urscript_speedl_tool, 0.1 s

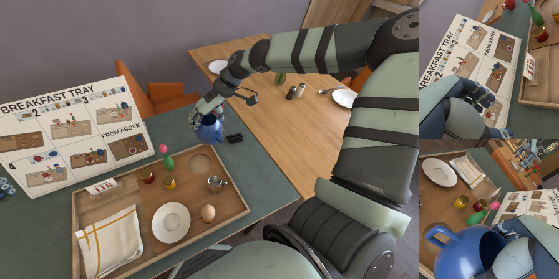R -4 429 383, 0 100 0, -93 0 -36, 81, tips 12 -9 103, 18 87 105, 3 87 105, -11 83 103. L -466 402 120, 0 100 1, -23 1 -97, 44, tips 13 -11 104, 18 -67 106, 4 -68 106, -10 -68 102. Base. Head -26 53. Camera 602, 0 80 60, 100 0 0

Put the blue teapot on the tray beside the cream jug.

speedl(in_tool([0.054, 0.058, 0.099, 0.00, 0.01, -0.36]), a=5) # right
rq_move(39) # right
set_thumb([0.000, 0.000, 0.000]) # right
set_index([0.000, 0.000, 0.000]) # right
set_middle([0.000, 0.000, 0.000]) # right
set_ring([0.000, 0.000, 0.000]) # right
speedl(in_tool([0.000, 0.000, 0.000, 0.00, 0.00, 0.00]), a=5) # left
rq_move(116) # left
set_thumb([0.000, 0.000, 0.000]) # left
set_index([0.000, 0.000, 0.000]) # left
set_middle([0.000, 0.000, 0.000]) # left
set_ring([0.000, 0.000, 0.000]) # left
set_base([0.000, 0.000, 0.00])
set_head([0.00, 0.00])
